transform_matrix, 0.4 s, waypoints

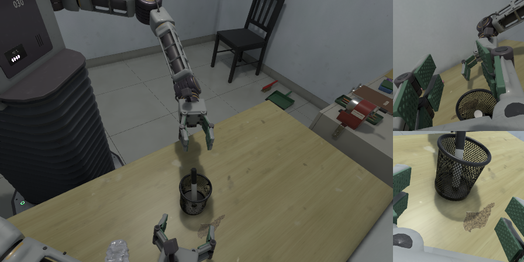R 693 -336 89, 5 92 -38, 100 -6 1, 112. L 678 -159 235, 31 -95 -5, -95 -31 0, 56. Camera 693 -564 681, -4 70 -71, 98 16 10
right matrix: 0.017 0.998 0.054 0.693 0.384 -0.057 0.922 -0.336 0.923 0.005 -0.384 0.089; gripper: 0.112
left matrix: 0.011 -0.952 0.307 0.678 -0.046 -0.307 -0.951 -0.159 0.999 -0.004 -0.047 0.235; gripper: 0.056

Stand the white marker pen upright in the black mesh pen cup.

right matrix: 0.018 0.998 0.053 0.691 0.385 -0.056 0.921 -0.350 0.923 0.004 -0.385 0.105
left matrix: 0.010 -0.953 0.303 0.678 -0.045 -0.304 -0.952 -0.159 0.999 -0.004 -0.046 0.235
